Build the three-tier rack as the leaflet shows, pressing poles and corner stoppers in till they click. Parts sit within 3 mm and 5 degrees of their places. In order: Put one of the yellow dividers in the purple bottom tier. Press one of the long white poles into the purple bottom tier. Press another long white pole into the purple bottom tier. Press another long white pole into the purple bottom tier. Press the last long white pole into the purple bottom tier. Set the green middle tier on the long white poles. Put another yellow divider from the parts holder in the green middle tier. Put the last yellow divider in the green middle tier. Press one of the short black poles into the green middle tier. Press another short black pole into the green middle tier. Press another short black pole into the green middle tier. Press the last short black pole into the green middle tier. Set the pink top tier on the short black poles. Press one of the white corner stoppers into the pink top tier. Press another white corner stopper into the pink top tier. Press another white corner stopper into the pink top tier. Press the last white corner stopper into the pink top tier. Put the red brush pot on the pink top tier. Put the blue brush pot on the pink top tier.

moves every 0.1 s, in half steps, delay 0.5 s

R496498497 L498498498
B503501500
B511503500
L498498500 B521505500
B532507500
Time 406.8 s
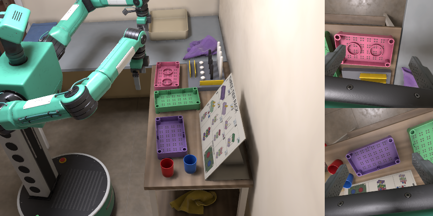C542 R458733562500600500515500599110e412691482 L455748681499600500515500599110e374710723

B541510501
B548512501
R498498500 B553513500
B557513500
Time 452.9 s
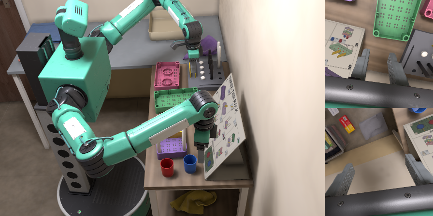C542 R517732455500600500521500598088e432702429 L520752606499600500496500600032e476690689

L552514600e484524528
L551514602e488522522
L551514602e490522518
L549514601e495522513
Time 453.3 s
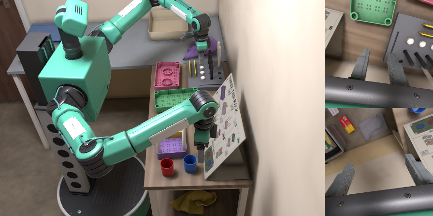C542 R517733455500600500521500598088e432701429 L532756630499600500496500600032e471696699

L550516599e498516508
L552516600e504514501
L550516597e511518496
L546518588e514518492
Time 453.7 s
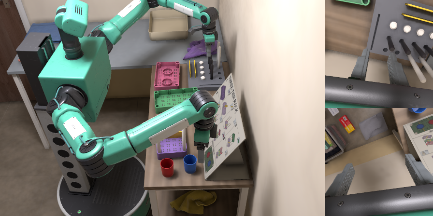C542 R517732456500600500521500598088e432702429 L542759648499600500496500600032e467700705

L538518575e514514491
L522520545
L509518518
L502512502
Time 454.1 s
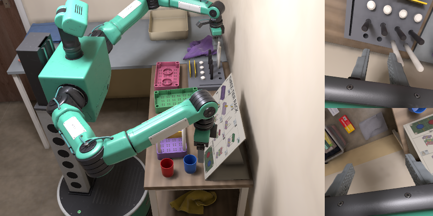C542 R517732456500600500521500598088e432701429 L553763669499600500496500600032e467704706

hold
hold
hold
hold
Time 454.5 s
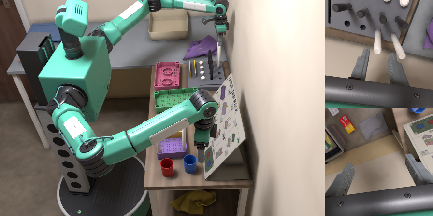C542 R517732456500600500521500598088e431701429 L559768680499600500496500600032e469707706

hold
L496496497
L497496495
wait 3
L498512500
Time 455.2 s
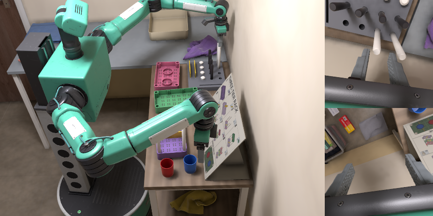C542 R517732456500600500521500598088e431701429 L559768680499600501495499600032e469707706

L498528500
L498548500498498500500
L498556500
L498546500
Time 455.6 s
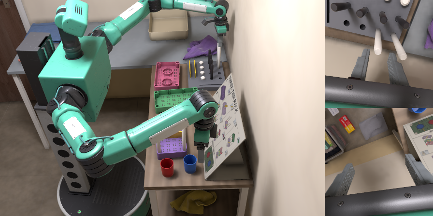C542 R517732456500600500521500598088e431701429 L559768679499600501495499600032e469707706

L498530502
L498512500
hold
hold
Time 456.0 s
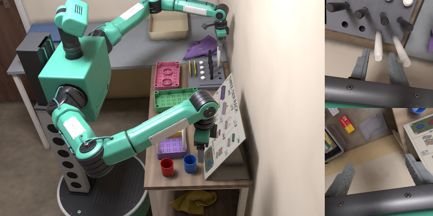C542 R517732456500600500521500598088e432701429 L559776679499600500495500600032e469711706

L498498500500500500468
hold
hold
hold
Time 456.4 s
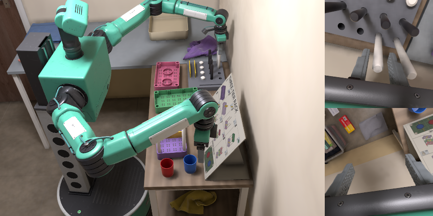C542 R517732456500600500521500598088e431701429 L559781679499600500495500600032e470712706

hold
hold
L498480500e503488493
L496460499
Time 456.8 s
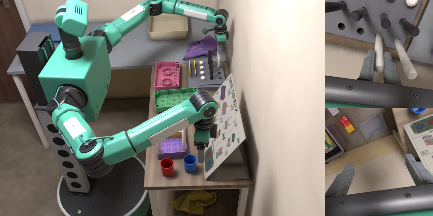C542 R517732456500600500521500598088e431701429 L559781679499600500495500600015e470712706

L496428497
L493406495
L487392483e498460491
L478396467e496454489
L468406447
L459422431
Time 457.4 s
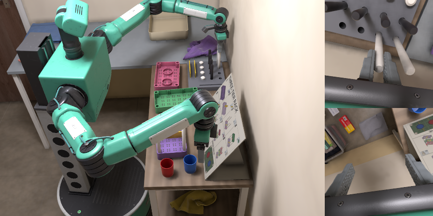C542 R517732456500600500521500598088e432702429 L559773679499600500495500600015e469709706

L453440419
L448456410
L445472406e502478488
L444482403e505476485
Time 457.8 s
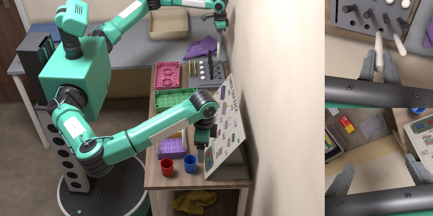C542 R517732456500600500521500598088e431701429 L556755674500600500495500600015e467701705

L442492401e510482482
L442500401e515484476
L444504401
L444504401
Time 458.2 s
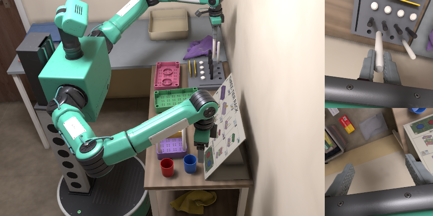C542 R517732456500600500521500598088e432701429 L546743657500600500495500600015e466696705

L444506401
L442508401500500500500e526480458
L442510403e525476454
L444510403e528478448
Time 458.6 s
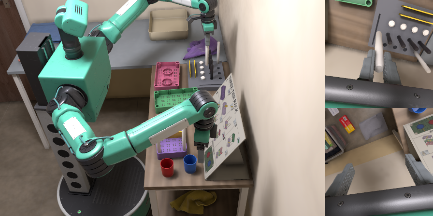C542 R517732456500600500521500598088e432701429 L533742634500600500495500600015e467692701

L444514403e531484445
L444518403e532486439
L443524405e533488435
L445528406e534490429
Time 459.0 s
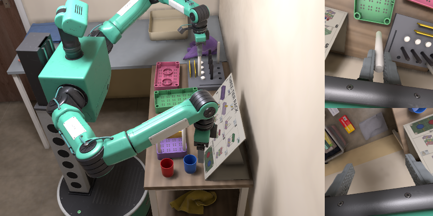C542 R517732456500600500521500598088e432701429 L522744614500600501494499600015e472688693

L447536408e535494427
L451544415e535504427
L460554433e531512437
L470558453e526518452
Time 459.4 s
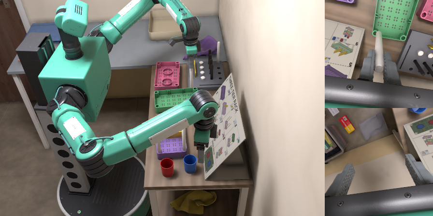C542 R517733455500600500521500598088e432702429 L512748596500600501494499600015e478684681

L484548477e518518471
L493532495
L498516502
hold
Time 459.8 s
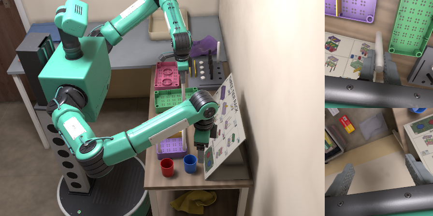C542 R517733455500600500521500598088e432701429 L500758576500600501494499600015e485684666

hold
L498498502
hold
hold
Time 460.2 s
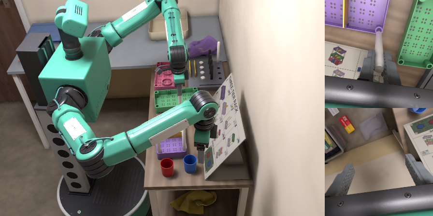C542 R517732455500600500521500598088e432702429 L498765573499600500494500600015e487686663

L499498504
L499498506
hold
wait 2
L498510502
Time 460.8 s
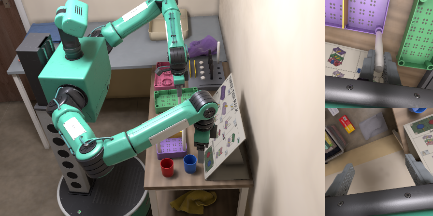C542 R517733455500600500521500598088e432702429 L498765573500600500495499600015e487686663

L498520502
L496528501
L498528502
L498528502
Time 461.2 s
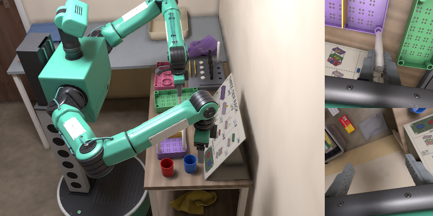C542 R517733455500600500521500598088e432702429 L498765573500600500494499600015e487686663

L498528502
L498528502
L500526502
L498522502
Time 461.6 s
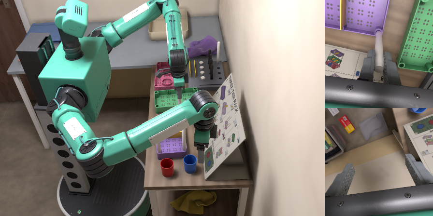C542 R517733455500600500521500598088e432702429 L498771573500600501494499600015e488689662

L497522504e505508495
L499514504
L499506504
L500498502
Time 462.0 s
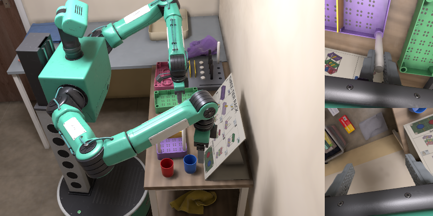C542 R517732455500600500521500598088e432702429 L498776573499600501495499600015e490692661

L497492504
hold
hold
hold
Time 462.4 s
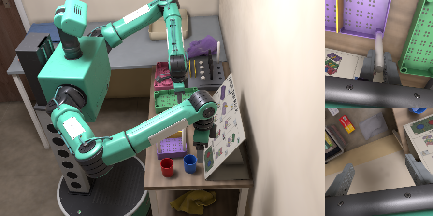C542 R517733455500600500521500598088e432702429 L498776573499600500495500600015e490691661

hold
L500500502
L500502502498500500517
L498502502
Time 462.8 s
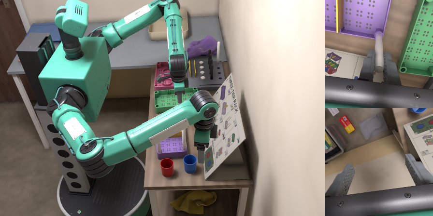C542 R517732455500600500521500598088e432701429 L498776573500600501494499600015e489691661

hold
L498500502
L500496502
L500482502
L497462504
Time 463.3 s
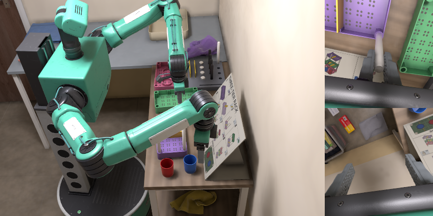C542 R517732455500600500521500598088e432701429 L498776573500600501494499600032e490691661

L497432504e484470507
L502408511e479462514
L512404533e473468535
L525418558e471482553
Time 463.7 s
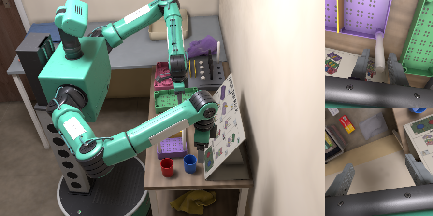C542 R517733455500600500521500598088e432701429 L498775573500600500494500600032e489691662

L539442581500500502500e470498568
L545464594e472510572
L549484603e471520574
L549492603e472524570
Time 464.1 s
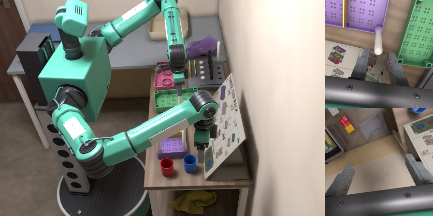C542 R517732455500600500521500598088e432701429 L499759576500600500494500600032e485684666

L549500601e473528564
L547506601e472526558
L549512601
L549512601
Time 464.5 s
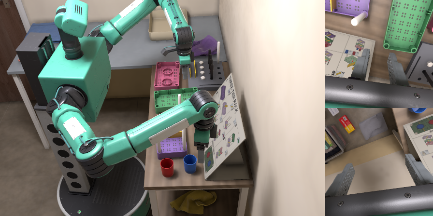C542 R517732455500600500521500598088e432701429 L509750594499600500494500600032e478685682

L547514601
L547514601e479526537
L548514599e480522531
L550512599e482522527
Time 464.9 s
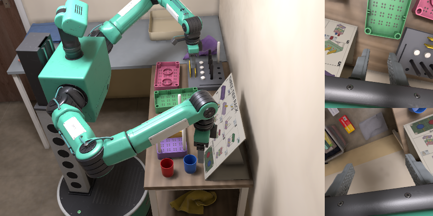C542 R517732455500600500521500598088e432701429 L519751614499600500495500600032e472690695

L548514599e488522522
L547514601e491518517
L548516599
L548516599
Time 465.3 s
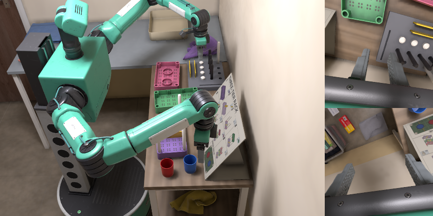C542 R517732456500600500521500598088e432701429 L530754635499600500495500600032e466696704

L548516599
L547516601e506514499
L548518599e514512492
L549516595e519512487
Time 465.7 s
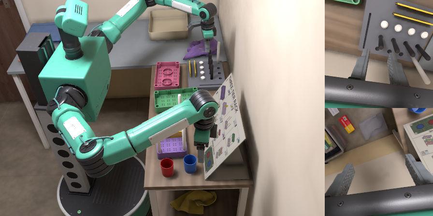C542 R517732456500600500521500598088e432701429 L541758656499600500495500600032e463701709

L542518586e521514486
L535520572e519514485
L520520543
L509518516
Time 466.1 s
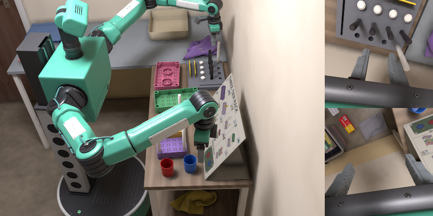C542 R517732456500600500521500598088e432702429 L551762677499600499495501600032e463704710

L502512502
hold
hold
hold
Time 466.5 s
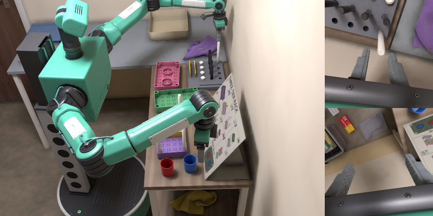C542 R517732456500600500521500598088e432701429 L559766692499600499495501600032e466707708

hold
hold
L497496495
hold
hold
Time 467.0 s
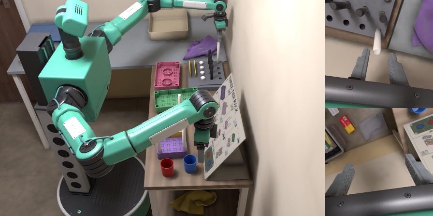C542 R517732456500600500521500598088e432701429 L559768692499600500495500600032e467708708

hold
L498512498
L498528498
L498546500
L498554500
L498546500
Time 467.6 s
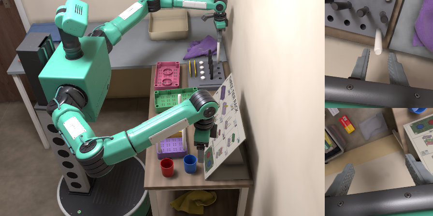C542 R517732456500600500521500598088e432701429 L559768692499600500495500600032e467708708

L498530500
L498512500
hold
hold
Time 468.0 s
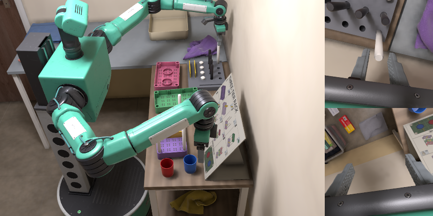C542 R517732456500600500521500598088e432701429 L559778691499600500495500600032e467711708

L496496499500502500468
hold
L498498500
hold
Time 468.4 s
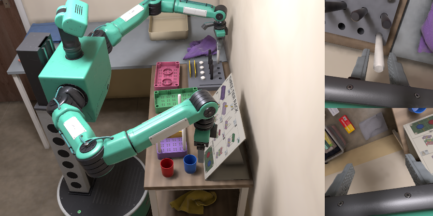C542 R517732456500600500521500598088e432701429 L559781691499600500495500600032e468713708

hold
hold
L498482500e501488494
L498460500
L496428497
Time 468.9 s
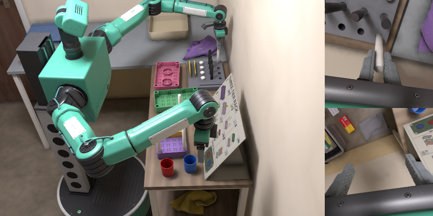C542 R517732456500600500521500598088e432701429 L559781691499600500495500600015e468713708

L493406495
L487394485e495460493
L477394473e493458495
L464402454e486462499
L453418440e483468503
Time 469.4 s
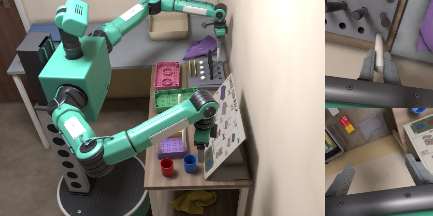C542 R517732456500600500521500598088e432701429 L559776691499600500495500600015e467710708

L443438428
L438456419
L433474414
L432488409e489488504
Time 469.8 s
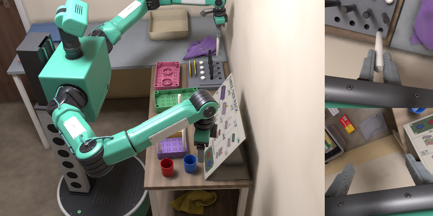C542 R517732456500600500521500598088e431701429 L556755688500600500495500600015e464702709

L430500409
L431506407
L430514409
L430518409e508490489
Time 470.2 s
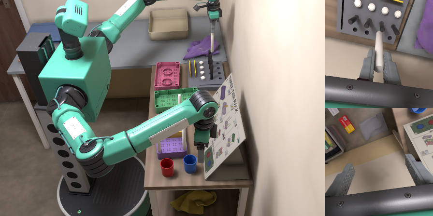C542 R517732456500600500521500598088e432701429 L545743672500600500495500600015e459698711

L430520409e511486486
L431520407e518486479
L431522407e523488476
L432522409e526486470
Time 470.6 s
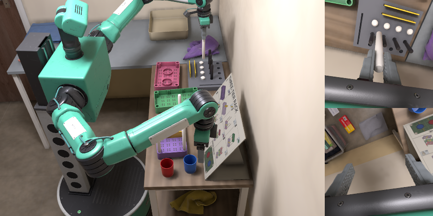C542 R517732456500600500521500598088e432701429 L531743654500600501495499600015e458697712

L432520409e529482465
L432520409e535480458
L430520409e538480450
L430522409e539478445
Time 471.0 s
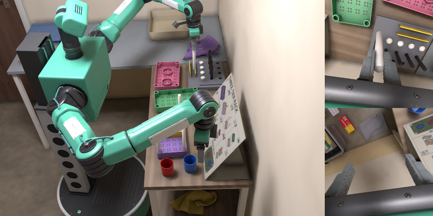C542 R517732456500600500521500598088e432701429 L517747635500600501495499600015e460694708

L432522411
L432522411
L432522409
L432522409e541474414
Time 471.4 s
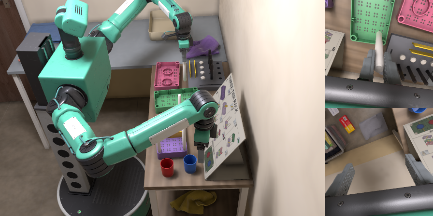C542 R517732456500600500521500598088e432701429 L501752614500600501495499600015e467689700

L432524411
L433524414
L440522421
L448522433
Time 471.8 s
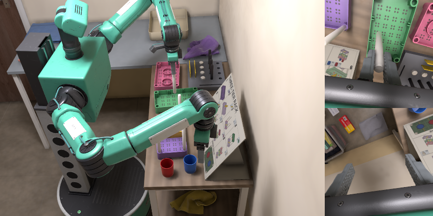C542 R517732455500600500521500598088e432701429 L487757596499600501495499600015e475685686

L464520456
L480516478e510500467
L493508495
hold
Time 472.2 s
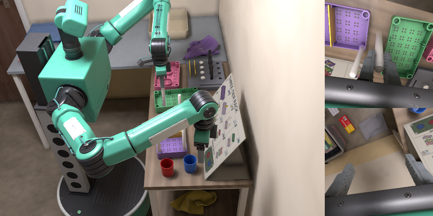C542 R517732455500600500521500598088e432701429 L476761580499600501495499600015e482680667

L498500502
hold
L498500502
L499508504
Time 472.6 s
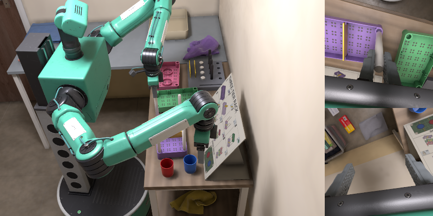C542 R517733455500600500521500598088e432701429 L469765571499600501495499600015e485679658

L499520506
L499528504
L499528504
L500528502
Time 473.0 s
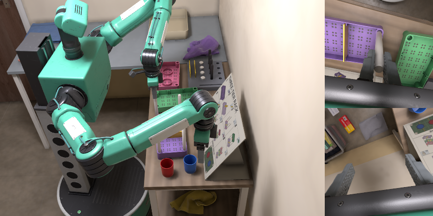C542 R517733455500600500521500598088e432701429 L469765571499600500495500600015e485679658

L498528502
L498530502
L500528502
L500522502
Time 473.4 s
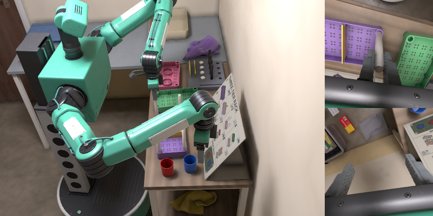C542 R517733455500600500521500598088e432701429 L469770572499600500495500600015e487682657

L498522502e505508493
L500514502
L500506502
L500498502
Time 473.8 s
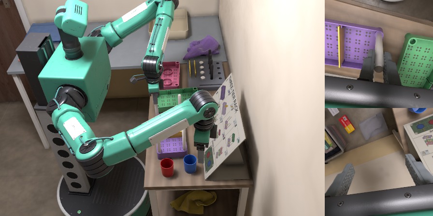C542 R517733455500600500521500598088e432701429 L469776572499600500495500600015e488685656

L498494502
L498492502
hold
hold
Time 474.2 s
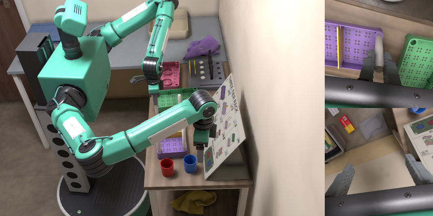C542 R517733455500600500521500598088e432702429 L469776572499600500495500600015e488684656

hold
L500500502
L500504502498500500517
hold
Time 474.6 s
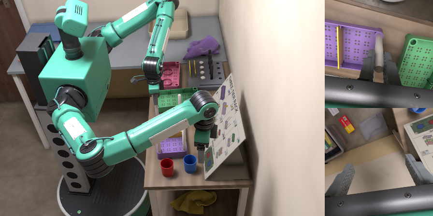C542 R517733455500600500521500598088e432701429 L469775572499600501495499600015e488684656

L498500502
hold
L498496502
L498484502
